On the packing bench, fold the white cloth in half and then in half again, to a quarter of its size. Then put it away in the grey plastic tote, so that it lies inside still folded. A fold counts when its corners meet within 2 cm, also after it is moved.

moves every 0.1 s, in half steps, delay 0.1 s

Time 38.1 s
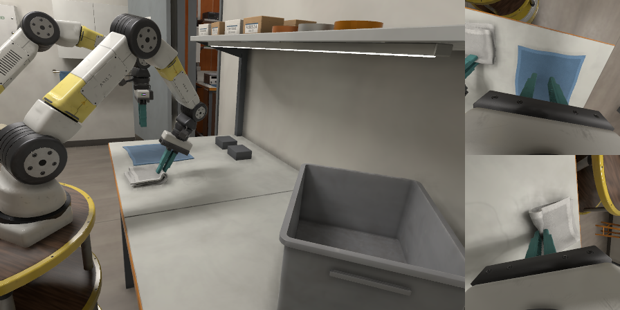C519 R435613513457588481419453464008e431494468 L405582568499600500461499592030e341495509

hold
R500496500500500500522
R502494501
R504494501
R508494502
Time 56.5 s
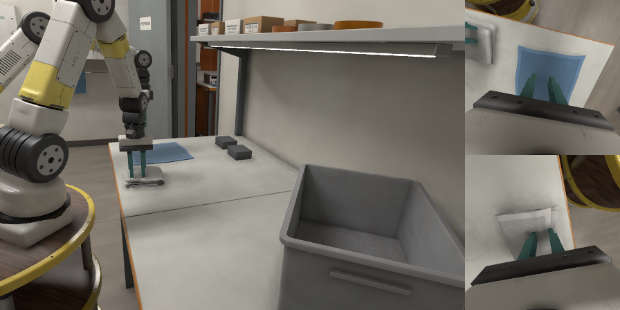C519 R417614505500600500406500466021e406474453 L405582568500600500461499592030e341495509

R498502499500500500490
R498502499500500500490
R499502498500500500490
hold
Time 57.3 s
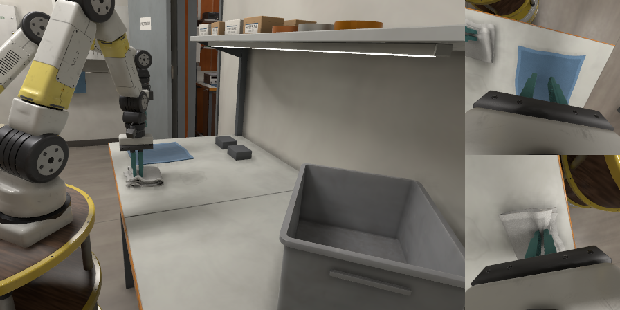C519 R417612505500600500406500466009e406474452 L405582568500600500461499592030e341495509

R508464502
R508468500
R506478500
R502488501
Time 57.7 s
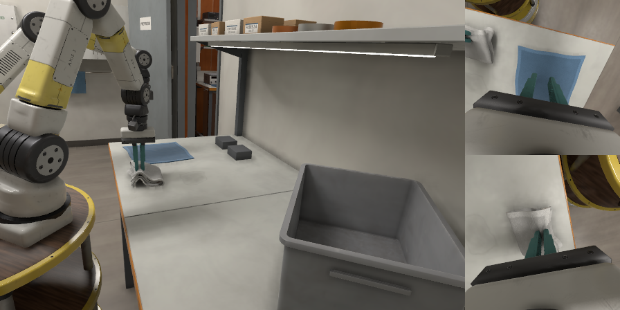C519 R419606505500600500406500466009e406472447 L405582568500600500461499592030e341495509

R498496499
hold
hold
hold
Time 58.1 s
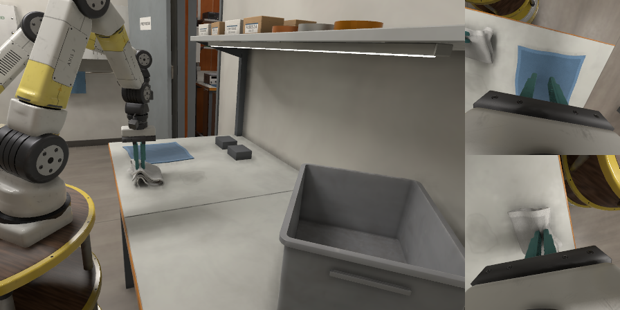C519 R419606506500600500406500466009e406472447 L405582568500600500461499592030e341495509

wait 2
R497506497
R493516496
R491524495
R491526495
R491524495
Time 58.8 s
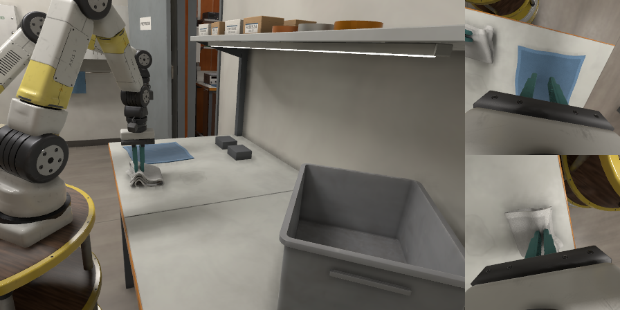C519 R418610505500600500406500466009e406474451 L405582568500600500461499592030e341495509

R493518496500500500524
R495510496
hold
hold
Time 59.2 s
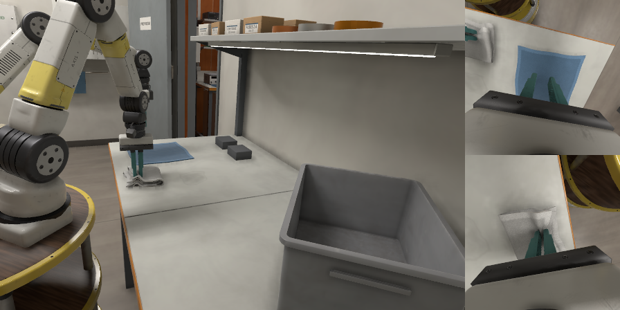C519 R417613505500600500406500466009e407474452 L405582568500600500461499592030e341495509

hold
hold
R498498499
R498492499
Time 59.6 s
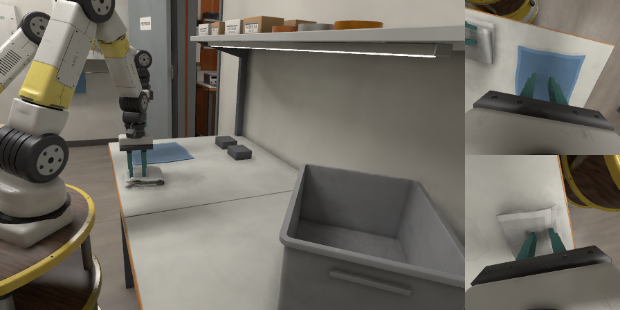C519 R417613505500600500406500466032e406474452 L405582568500600500461499592030e341495509

R499486498500498500497
R500476492
R503470484500500500494
R506484471
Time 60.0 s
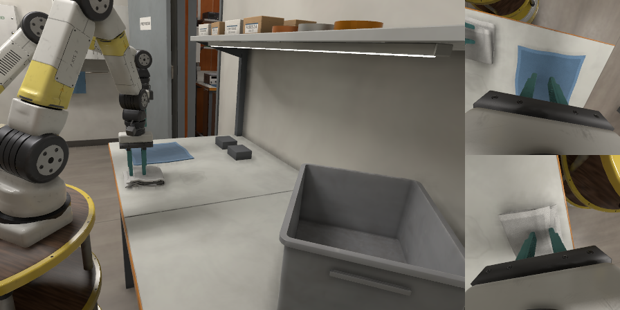C519 R417609504500600500406500465032e406473448 L405582568500600500461500592030e341495509

R509500461
R509504467
R506502479
R501500488
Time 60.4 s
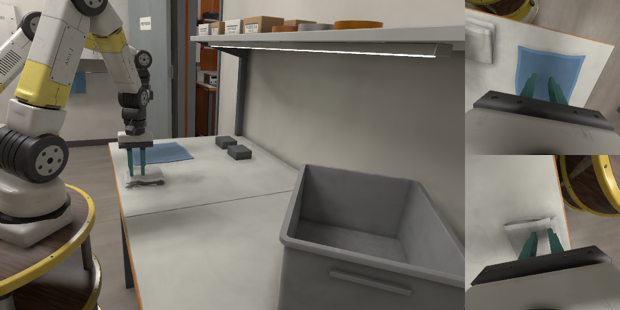C519 R419609497500600500406500465027e406471444 L405582568500600500461499592030e341495509

hold
hold
hold
R498506499501500498497
R498512499
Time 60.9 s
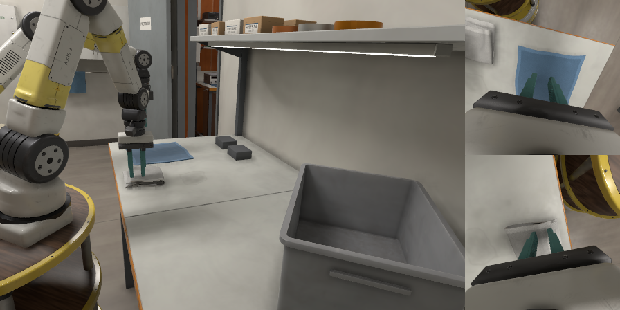C519 R419609496500600500406500465027e406471444 L405582568500600500461499592030e341495509

R498512499
R499512498
R499512498500500500506
R498510499
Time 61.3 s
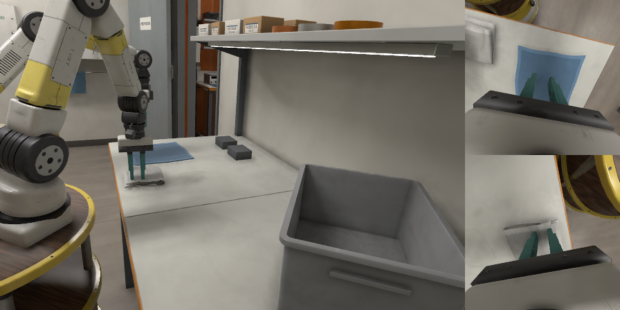C519 R419612496501600500406500465023e407472446 L405582568500600500461499592030e341495509

R498506499
R499504498500500500490
R501504498500500500490
R499504498500500500493
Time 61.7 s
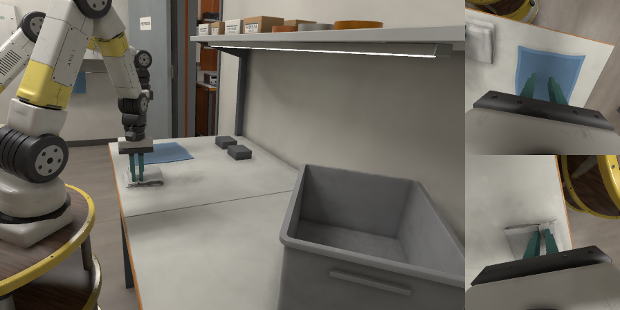C519 R419613496500600500406500465014e407473447 L405582568500600500461499592030e341495509

R499502498500500500493
R498502499500500500493
hold
R499502498500500500494
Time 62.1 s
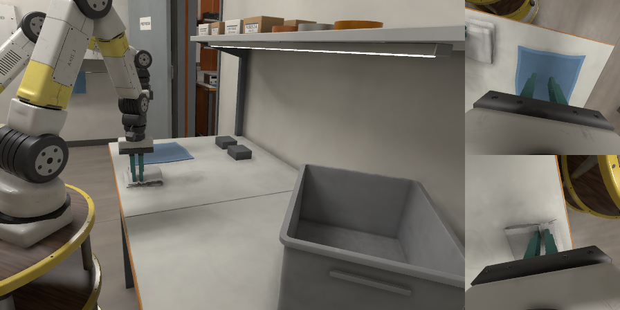C519 R419613496500600500406500465008e407473447 L405582568500600500461499592030e341495509

hold
hold
R500496500
R502486501
R506474500
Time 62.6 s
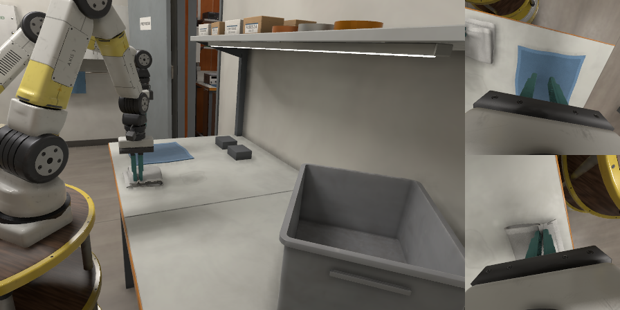C519 R420612497500600500406500465008e407472446 L405582568500600500461499592030e341495509

R508464500
R506466502
R504478501
R502488501
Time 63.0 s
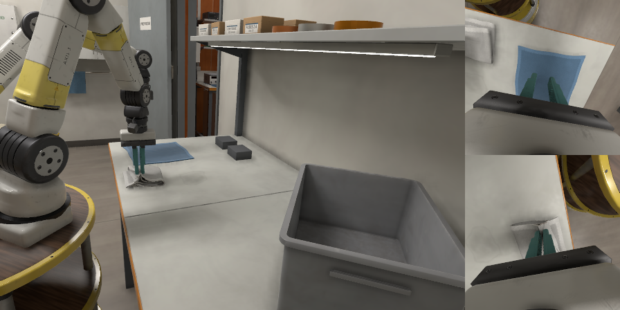C519 R421606497500600500406500465007e406471441 L405582568500600500461499592030e341495509

hold
hold
hold
R498492499499500504500
R498484499498500508500
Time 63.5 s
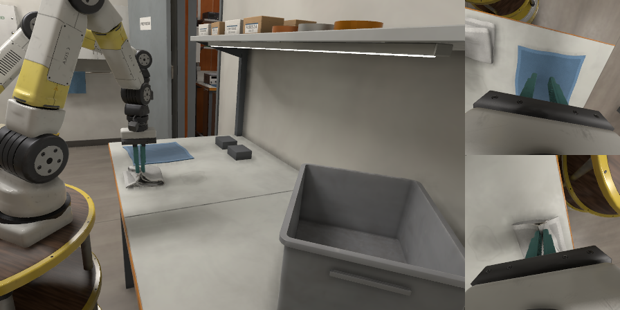C519 R421605497499600499406499465007e406471441 L405582568500600500461499592030e341495509

R496470501494500515500
R493456504491500523500
R491446508489500530500
R491440508488500534500
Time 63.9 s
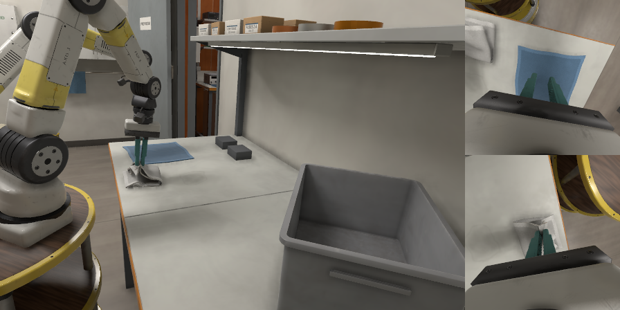C519 R421596498483598494408482466007e408471440 L405582568500600500461499592030e341495509

R491440508488500534500
R491440508488500534500
R491436510486500535500
R493434510486500535500
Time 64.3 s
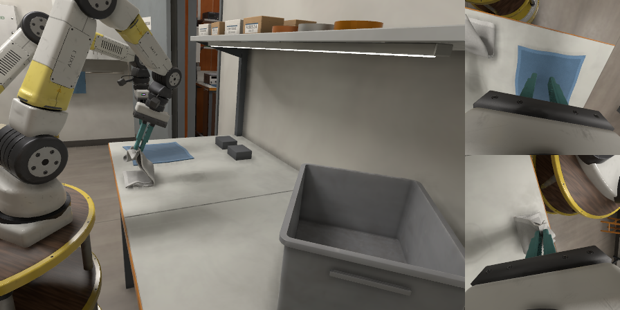C519 R419582501458590485416456469007e413474444 L405582568500600500461499592030e341495509

R494434513486500533500
R498438514486500533500
R506450514489500530500
R519466514491500524500
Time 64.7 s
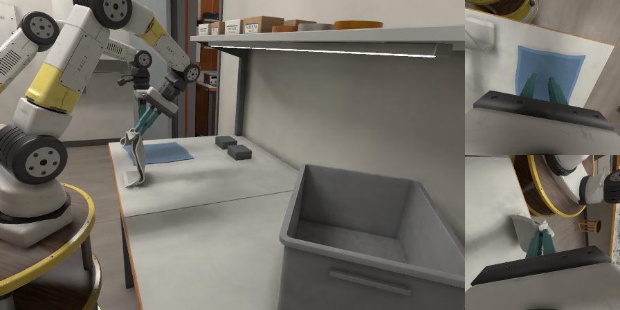C519 R420569504438575477430434473007e420479452 L405582568500600500461499592030e341495509

R538494513494500513500
R557520512
R564534510
R566542511
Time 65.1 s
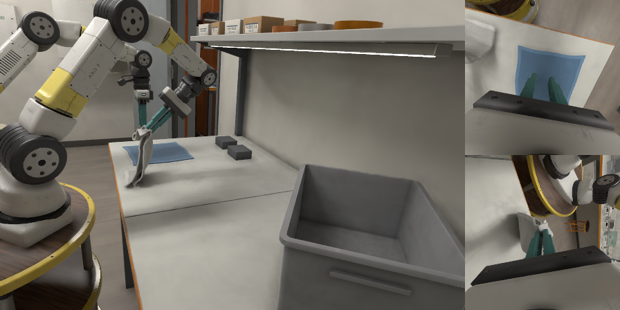C519 R431572507434571476434430475007e428487459 L405582568500600500461499592030e341495509

R564546510
R562550509
R559552511
R557552512
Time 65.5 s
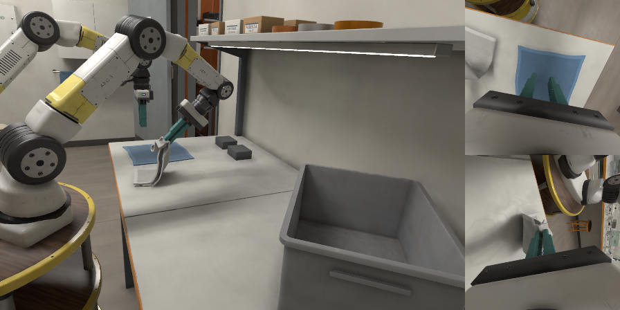C519 R446583510434571475434429475007e438498466 L405582568500600500461499592030e341495509

R557554512
R555554510
R547552509
R541550510
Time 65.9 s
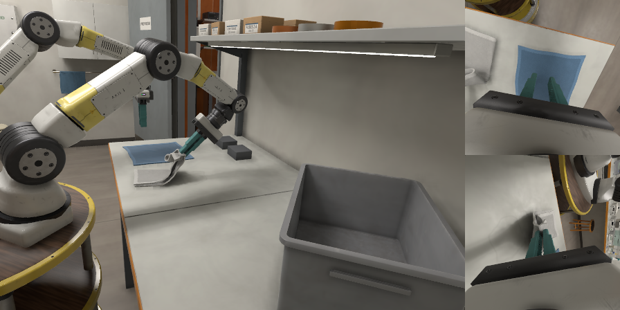C519 R458595512434571475434429475007e446511471 L405582568500600500461499592030e341495509

R537550509
R535548508
R535548508
R533548507
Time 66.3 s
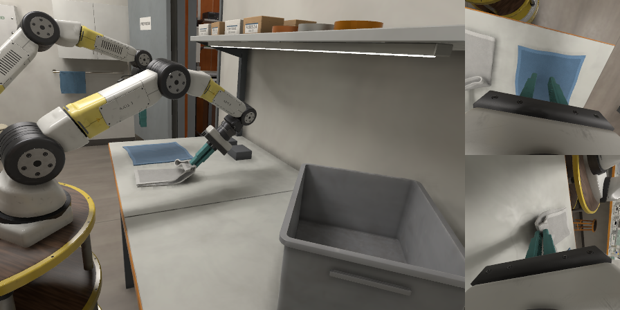C519 R467606515434571476434430475007e452525475 L405582568500600500461499592030e341495509

R523538507
R513524504
R506510500
hold
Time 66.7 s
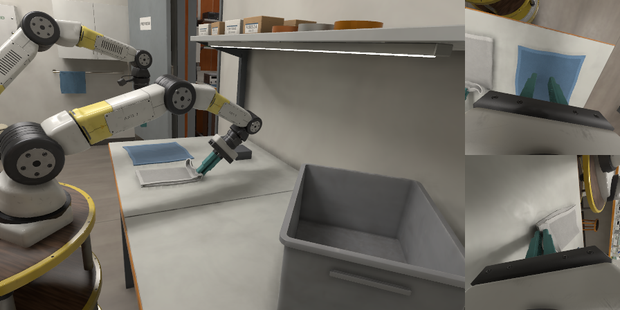C519 R472612516434571476434430475007e455533477 L405582568500600500461499592030e341495509

hold
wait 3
R496496499
hold
R496498499
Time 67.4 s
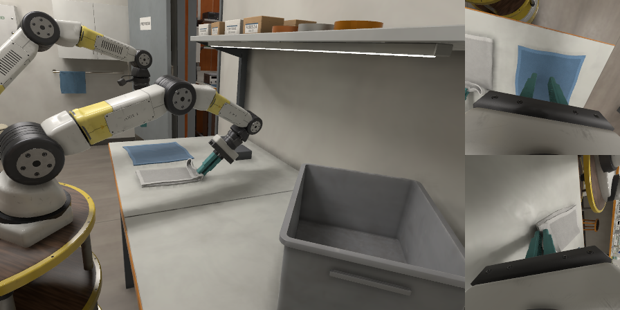C519 R472612516434571476433430475007e454533477 L405582568499600500461499592030e341495509

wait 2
R498496499500500500525
R498492499
R498490499
R500488500
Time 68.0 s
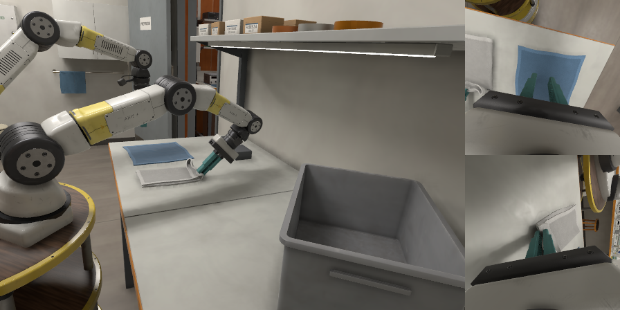C519 R472611516434571476433430475025e454533477 L405582568499600500461499592030e341495509

R504486501
R506484500
R506480500501500498500
R504474501502500492500
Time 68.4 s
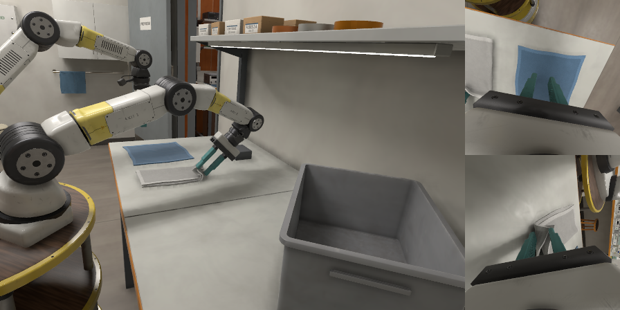C519 R473609516434571476433430475032e455534477 L405582568499600500461499592030e341495509

R507460504504500487500
R507448504507500483503
R499454504509500477500
R485464502510500474507
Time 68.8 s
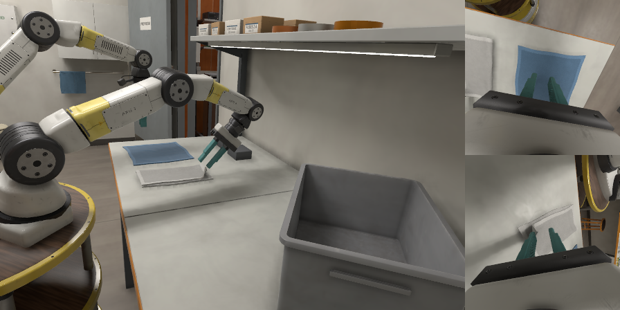C519 R475600517442579479426438472032e450520474 L405582568499600500461499592030e341495509

R473478499510500472500e443406481
R468488497513498470505
R463494498513496468500
R459496497511498468505
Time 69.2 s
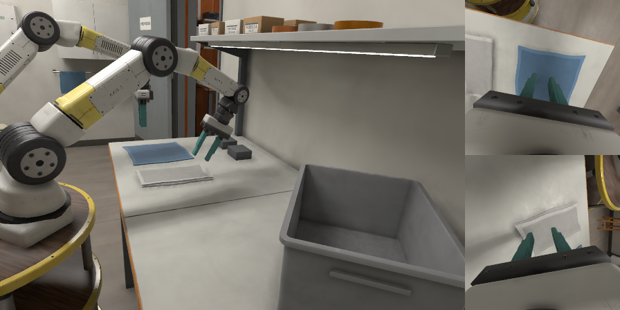C519 R470596518461591486415458467044e436499468 L405582568499600500461500592030e341495509

R457496498513498468500
R459498497513498468505
R464502496511498468500
R466508496511498470500
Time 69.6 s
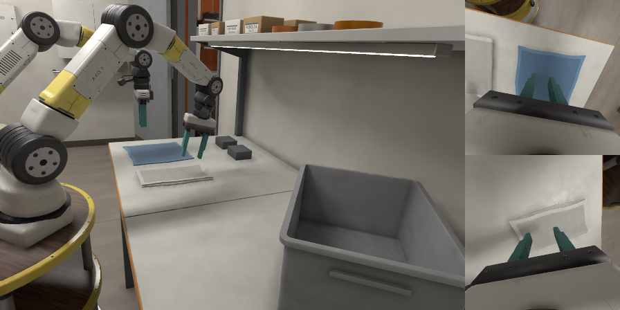C519 R462596517481598493409480464054e426487462 L405582568499600500461500592030e341495509

R462520495509498477500
R459534492506498485500
R461548491
R467554491501500498503
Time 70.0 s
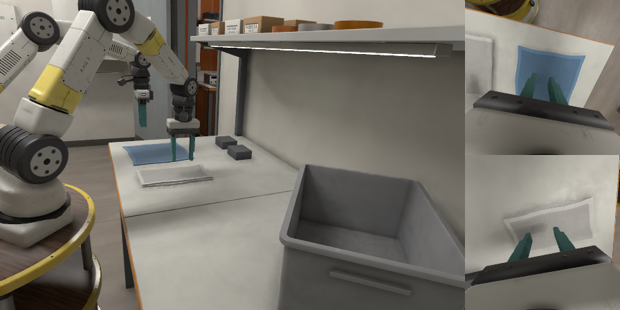C519 R453602516500600500408499462054e416480458 L405582568499600500461499592030e341495509

R479544492
R487526494
R493510496
hold
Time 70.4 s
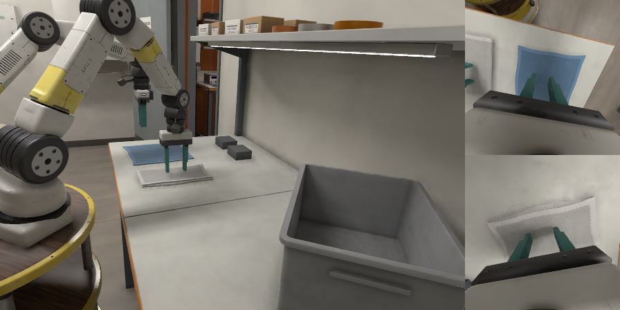C519 R449611515500600499408500462057e416481460 L405582568499600500461499592030e341495509

hold
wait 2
R499502498
R497506497
R497510497
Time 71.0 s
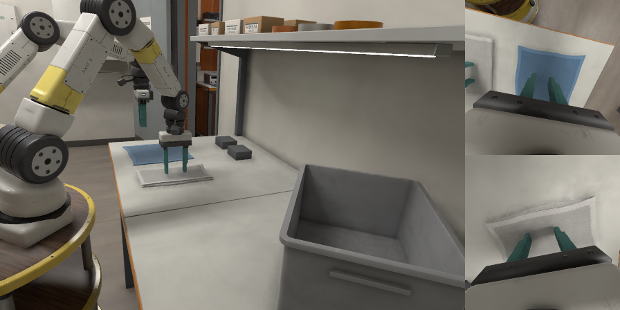C519 R449612515500600500408500462057e417482460 L405582568500600500461499592030e341495509

R497510497
R497510497
R496508499502500499500
R498508499
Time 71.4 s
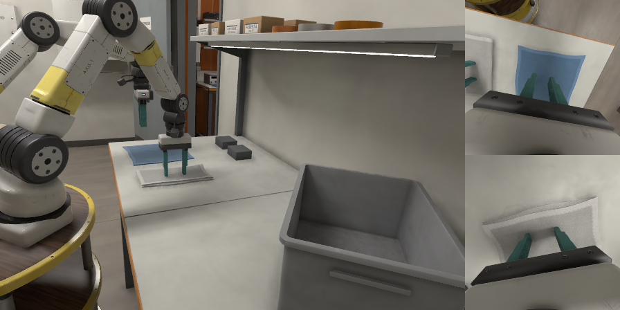C519 R449614515500600500408500462057e417483462 L405582568500600500461499592030e341495509

R498508499
R498510499500500500497
R499510498
R498496499
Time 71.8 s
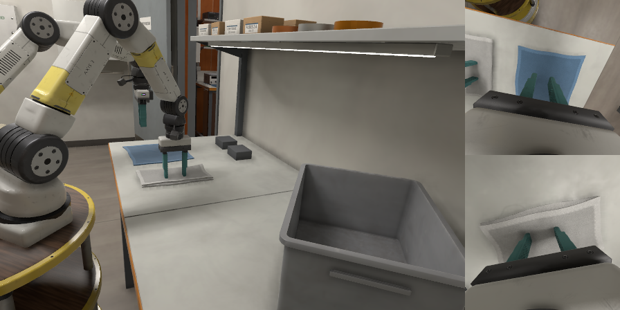C519 R449616515500600500408500462057e418483462 L405582568500600500461499592030e341495509

R498496499500500500496
R498502499500500500509
hold
hold
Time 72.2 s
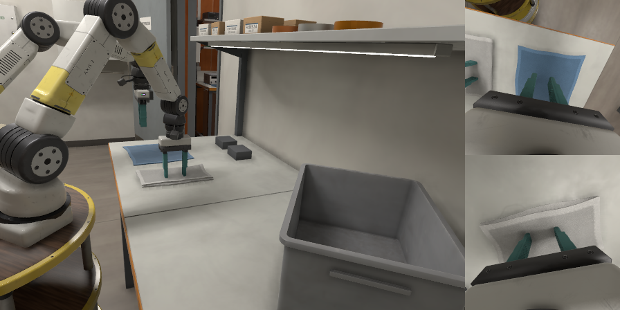C519 R449615515500600500408500462053e418483462 L405582568500600500461499592030e341495509

hold
hold
R499502496500498500490
R499506496500498500490
R499506498500500500490
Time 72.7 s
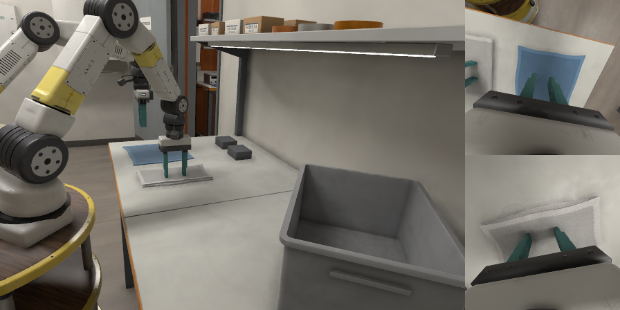C519 R449616515500600500408500461056e418483462 L405582568500600500461499592030e341495509

R496504499500500500490
R497504497500500500490
R499504498500500500490
R499504498498500499490
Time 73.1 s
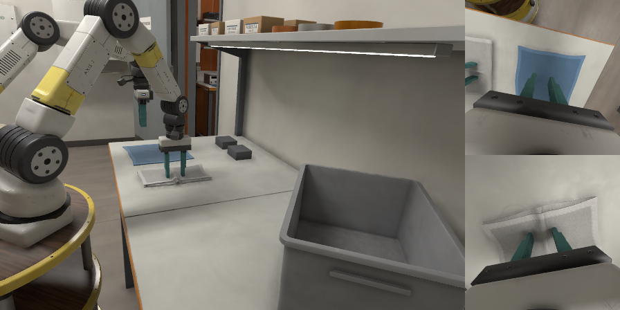C519 R449616515500600501408500461044e418483462 L405582568500600500461499592030e341495509

R496504499498500499490
R497504497500500500490
R497502497500500500490
R493494496
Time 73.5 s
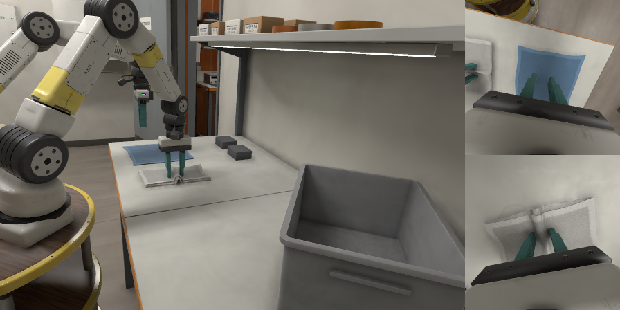C519 R449616515500600500408500461036e418483462 L405582568500600500461499592030e341495509

R490482493499500502490
R482458491498500506490
R474436488496500507492
R463422485495500509492
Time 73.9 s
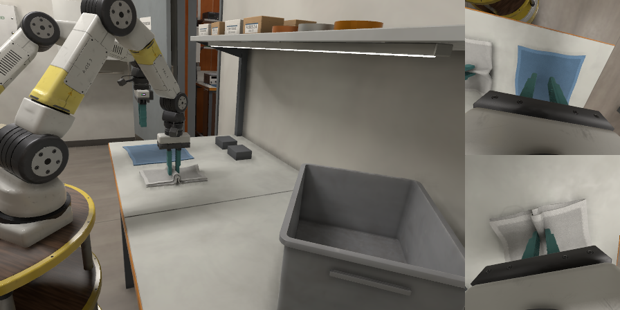C519 R446609513497600499408497461010e415479457 L405582568499600500461499592030e341495509

R451418482495500511495
R440422478494500513495
R431432474494498515500
R421446469493498519500
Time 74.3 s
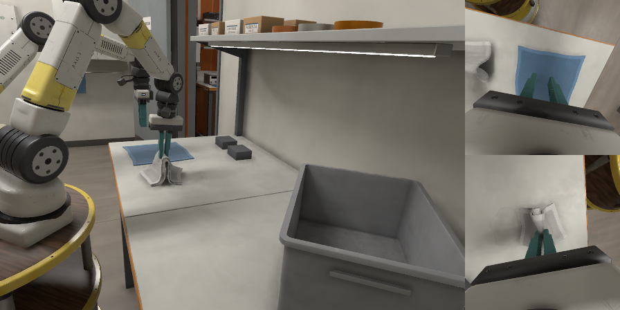C519 R435592510489599495409488461008e409473446 L405582568499600500461500592030e341495509

R414458467490500522500
R408472465490500522500
R406484465490498522500
R404492464490498522500
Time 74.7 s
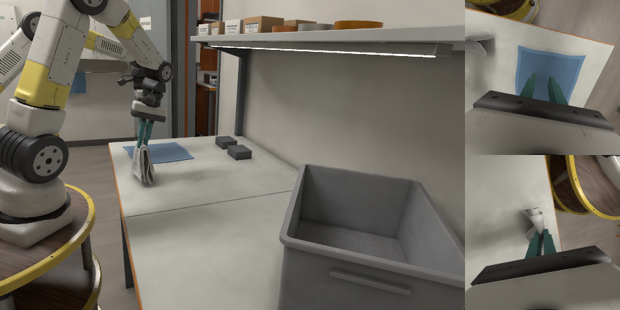C519 R416585502475596489412473462008e406471440 L405582568499600500461500592030e341495509

R407498463490500520500
R414498467493500517500
R427498471494500515500
R448500479495500511500
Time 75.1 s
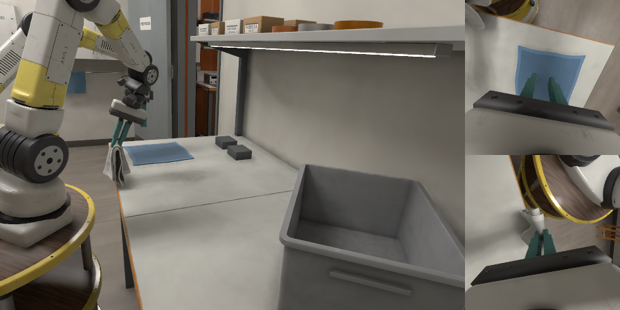C519 R397584495463591483417459463008e403470438 L405582568499600500461499592030e341495509

R468498487498500508500
R485498494
R495498496499500502500
hold
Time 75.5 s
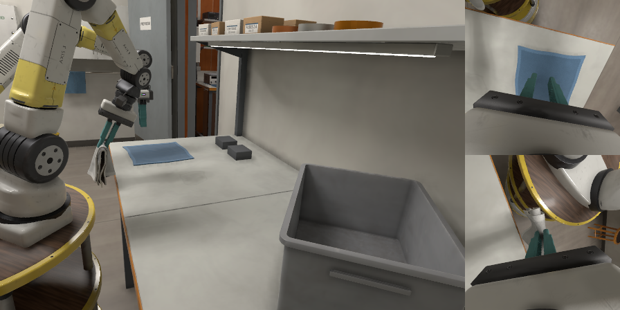C519 R391584493459589482418455464008e403469437 L405582568500600500461499592030e341495509

R500500500499500502500
hold
hold
R499498498
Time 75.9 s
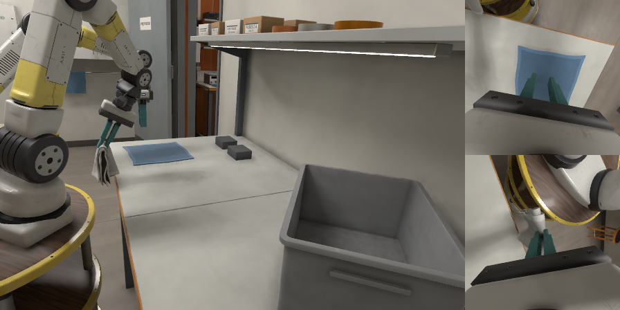C519 R391584493458589481419454464008e403469438 L405582568500600500461499592030e341495509

hold
hold
hold
hold
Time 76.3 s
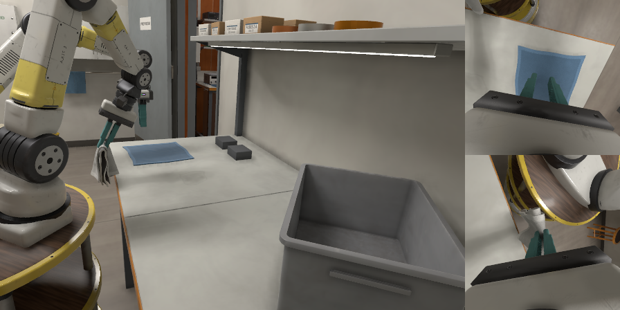C519 R391584493458589481419454464008e403469438 L405582568500600500461499592030e341495509

hold
hold
R497510497499500504500
R495526496496500507500
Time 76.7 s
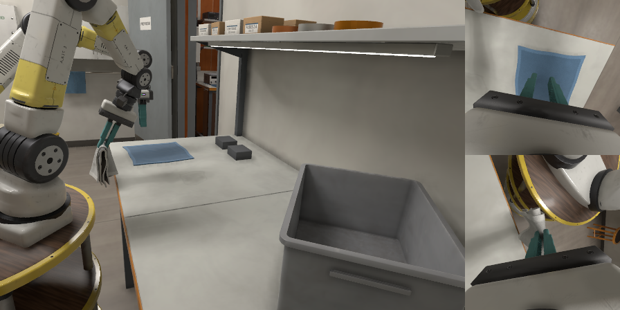C519 R391584493458589481419454464008e404470439 L405582568500600500461499592030e341495509

R495552496494500513500
R492572498493500519500
R492586498489500524500
R500590500488500526500
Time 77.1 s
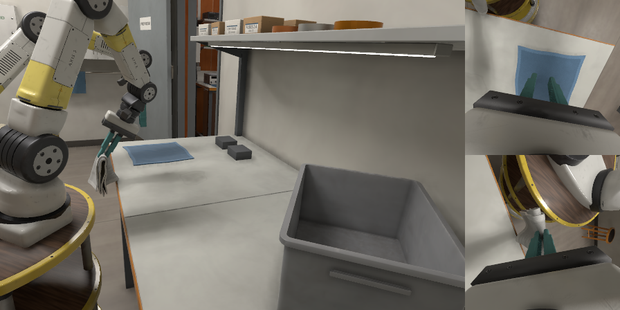C519 R390597493448582477425443466008e412477455 L405582568500600500461499592030e341495509

R526572512493502519500
R552544523497502510500
R568522530
R576508532
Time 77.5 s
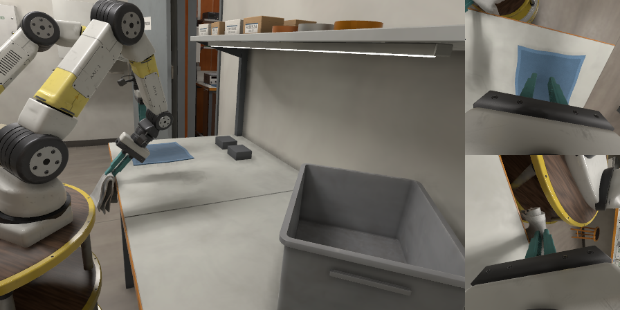C519 R398611497438574473432433470008e423489468 L405582568500600500461499592030e341495509

R577502535
R579500535
R579500535
R577502535
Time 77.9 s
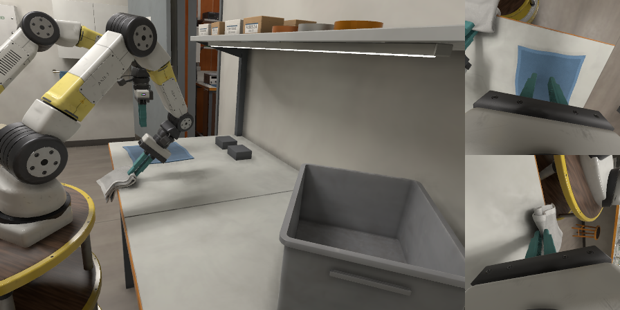C519 R416612505439574473432433470008e430496472 L405582568500600500461499592030e341495509

R574502534e523542529
R566500530e521542527
R548500522
R530500513
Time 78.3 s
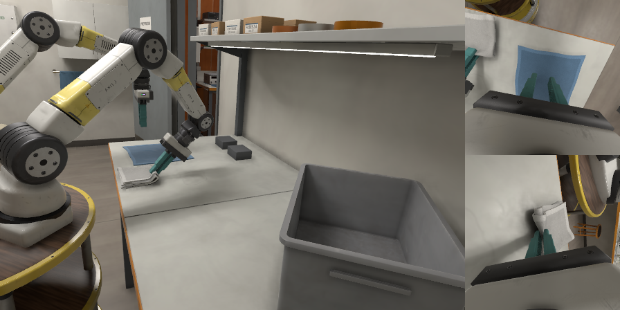C519 R432613512439574473432433470008e435504476 L405582568500600500461499592030e341495509

R513498506
R502498501
hold
hold
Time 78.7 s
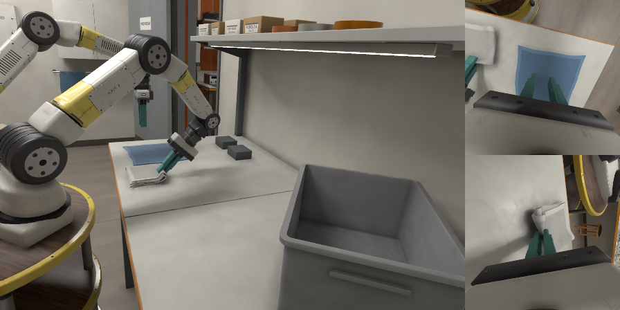C519 R435613513439574473432433470008e436505477 L405582568500600500461499592030e341495509

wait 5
R498496499500500500520
R498492501498500499500
R500490500
R500490500
